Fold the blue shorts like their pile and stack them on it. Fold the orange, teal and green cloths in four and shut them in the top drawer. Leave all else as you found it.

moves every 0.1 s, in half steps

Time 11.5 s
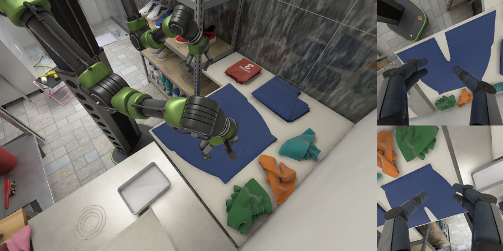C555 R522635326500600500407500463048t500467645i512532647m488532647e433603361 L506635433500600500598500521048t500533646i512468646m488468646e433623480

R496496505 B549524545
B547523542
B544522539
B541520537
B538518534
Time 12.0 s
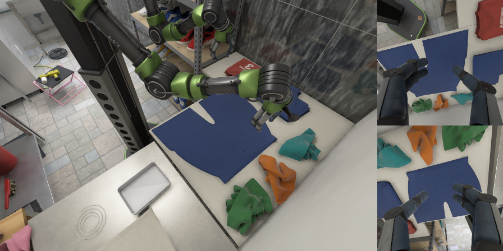C555 R566635355500600500414500449048t500467645i512532647m488532647e473603376 L534635458500600500593500536048t500533646i512468646m488468646e455623493

B534516531
B530515527
B525512523
B521510519
B516508515
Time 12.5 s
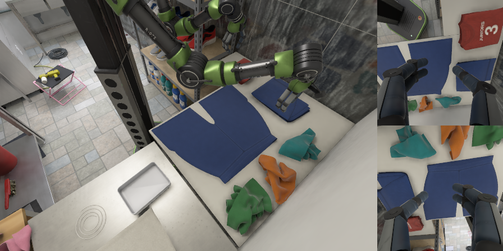C555 R592635376500600500419500441048t500467645i512532647m488532647e496603388 L550635476500600500590500544048t500533646i512468646m488468646e467623503

B512506510
B507503506
hold
hold
hold
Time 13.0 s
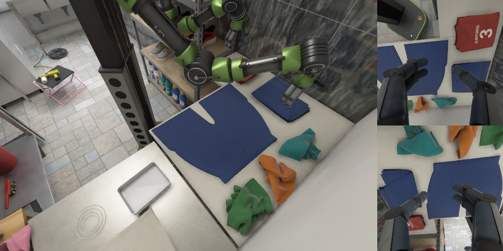C555 R597635381500600500420500439048t500467645i512532647m488532647e501603391 L553635480500600500589500546048t500533646i512468646m488468646e470623505

hold
hold
hold
hold
R496506503e502506500 L496506503e502508500
